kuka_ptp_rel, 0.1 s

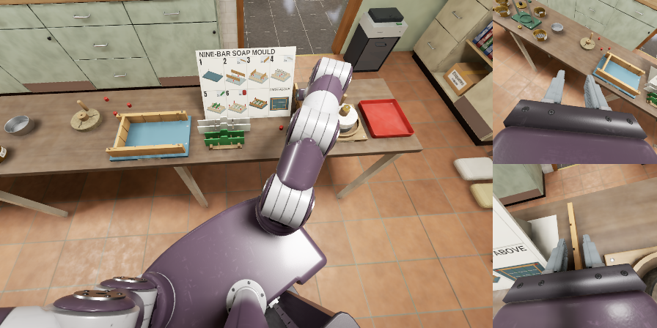R joints 56 58 16 71 -68 -20 -131, 465 -672 79, 62 -36 -69, -51 -86 -1, 32. L joints 50 -17 40 97 -110 -46 -102, 437 403 391, 82 -6 -57, -9 -100 -1, 39. Torso joints 717. Base. Camera -5 -37 774, 39 -26 -88, -56 -83 0

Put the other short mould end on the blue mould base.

R: PTP_REL {A1 -0.14, A2 0.95, A3 0.07, A4 -0.98, A5 0.33, A6 0.05, A7 -0.23}
